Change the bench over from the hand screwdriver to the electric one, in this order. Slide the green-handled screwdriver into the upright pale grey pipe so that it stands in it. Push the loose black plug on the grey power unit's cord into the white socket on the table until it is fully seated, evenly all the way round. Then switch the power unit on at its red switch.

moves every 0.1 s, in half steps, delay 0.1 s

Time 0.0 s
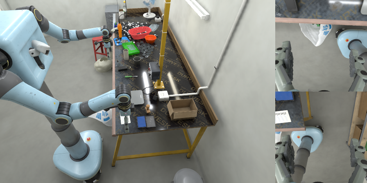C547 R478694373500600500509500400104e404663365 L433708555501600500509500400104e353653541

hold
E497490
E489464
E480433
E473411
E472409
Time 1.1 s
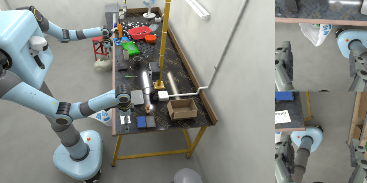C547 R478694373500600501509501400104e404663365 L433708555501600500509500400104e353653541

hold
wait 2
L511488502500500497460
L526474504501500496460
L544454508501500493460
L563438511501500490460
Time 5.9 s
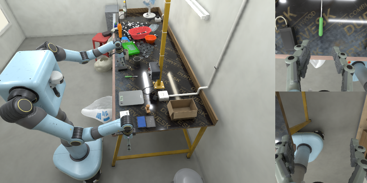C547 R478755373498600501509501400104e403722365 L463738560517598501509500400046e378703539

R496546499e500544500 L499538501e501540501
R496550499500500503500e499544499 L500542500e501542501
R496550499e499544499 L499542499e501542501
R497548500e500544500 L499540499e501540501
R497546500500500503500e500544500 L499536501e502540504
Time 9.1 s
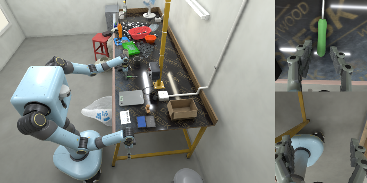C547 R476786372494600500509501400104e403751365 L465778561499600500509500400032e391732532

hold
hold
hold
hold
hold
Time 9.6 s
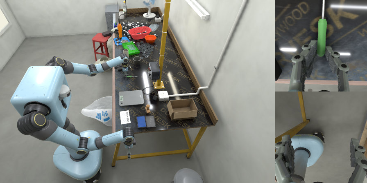C547 R476786372494600500509501400104e403751365 L465778561499600500509500400015e391731532

hold
L500488500
L499472504501502501500
L501452520509510508500
L503436535518518513500
R499500499 L505428551527528521500
L506424565534536528500
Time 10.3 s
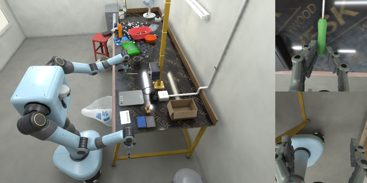C547 R476786373494600500509501400104e403751365 L465769565494600507502507400015e395728533

L506422573536540532500
L506420576538540532500
L508420575538542532500
L509420576540542534500
L509420576540542534500
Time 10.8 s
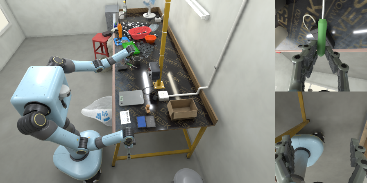C547 R476786372494600500509501400104e403751365 L467748585477588543462532413015e409716528

L509420576540542531500
L508420577540542531500
L508426577538542532500
L502440578538542532500
L495454580538542532500
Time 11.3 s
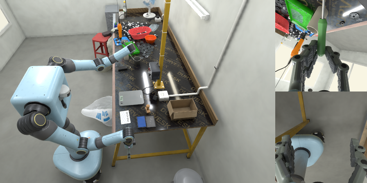C547 R476786372494600500509501400104e403751365 L469728605478559578424540448015e411713528

L487470580540542531500
L484480580540542531500
L482486579540542534500
L481486577538542532500
L481486575535540529500
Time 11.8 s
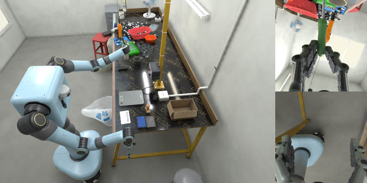C547 R476786372494600500509501400104e403751365 L466720627499524597403524493015e396722537

L483488566532536527500
L488492549527528521500
L493496531516520515500
L496498513507510507500
L497498503
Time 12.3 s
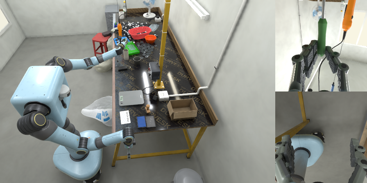C547 R476786372494600500509501400104e403751365 L463718642524501597403501524015e380723547

hold
hold
L502512504
L503528511
L503552511
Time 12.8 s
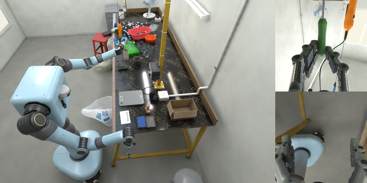C547 R476786372494600500509501400104e403751365 L463720643526500597403500526015e379723547

L502570507
L499582501
L497582500
L499570499
L499554499
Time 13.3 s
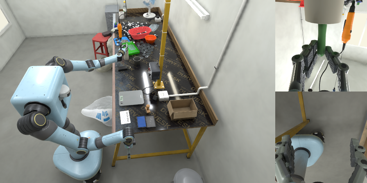C547 R476786372494600500509501400104e403751365 L463739645526500597403500526015e385726542

L499536499
L500520500
hold
hold
hold
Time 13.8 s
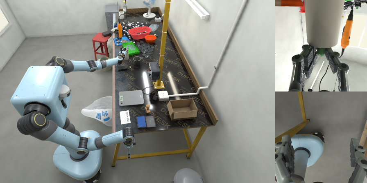C547 R476786372494600500509501400104e403751365 L463747644526500597403500526015e390725539

hold
hold
L497498500
L497496500
hold
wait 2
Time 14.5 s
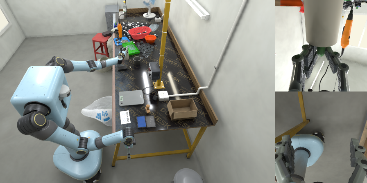C547 R476786372494600500509501400104e403751365 L463746644526500597403500526015e389725540

L499500499500500500530
hold
L500498500
hold
hold
hold
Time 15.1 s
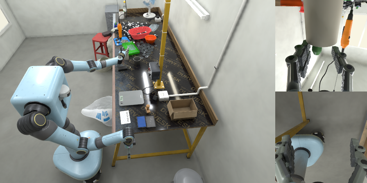C547 R476786372494600500509501400104e403751365 L463746644526500597403500526045e389725540

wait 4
L499500499
hold
hold
hold
L500486500
L501470499
L506454487499500501500
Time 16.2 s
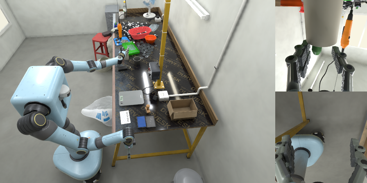C547 R476786372494600500509501400104e403751365 L463745644526500597403500526045e389726540

L514444470494502500500
L526444445489504501500
L536452422485506502500
L541458407482506502500
L543462402480506504500
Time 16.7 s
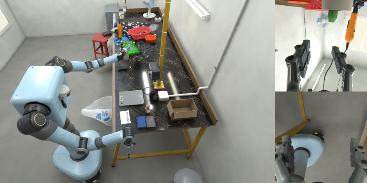C547 R476786372494600500509501400104e403751365 L468732633528508596404501528045e381729541

L546462399479506502500
L548462400480506501500
L548462400480506501500
L546462399479506502500
L546460399479506502500
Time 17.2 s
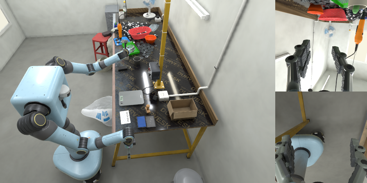C547 R476786372494600500509501400104e403751365 L480722606533526591406505533045e388732535

L546460399479506502500
L546460399480506501500
L546462399480506501500
L545464397479506502500
L545464397479506502500
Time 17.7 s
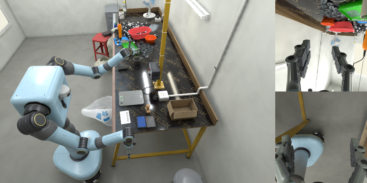C547 R476786372494600500509501400104e403751365 L494711576538545581408510538045e408729517

L546472396479506502500
L546482396479506502500
L547492394479506502500
L547496392477506501500
L547498392477508501500
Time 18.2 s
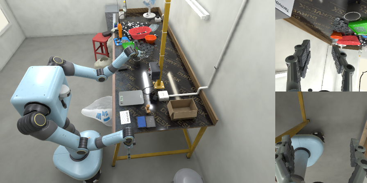C547 R476786372494600500509501400104e403751365 L505706550541559569410515541045e420722502

L546498393479508502500
L546498393479508502500
L546496390477508501500
L546496390477506501500
L546498393477506501500
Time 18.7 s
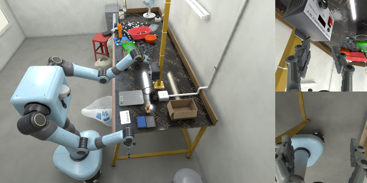C547 R476786372494600500509501400104e403751365 L518705521544573553412521543045e428711486

L546498393477508501500
L546496393477508501500
L543496396479508502500
L539496406480508501500
L529496429483506501500
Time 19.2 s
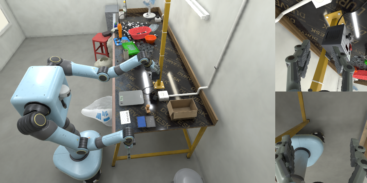C547 R476786372494600500509501400104e403751365 L530705491544583535414528544045e433693475

L519498455489502501500
L509498478
hold
L500498503499502499500
hold
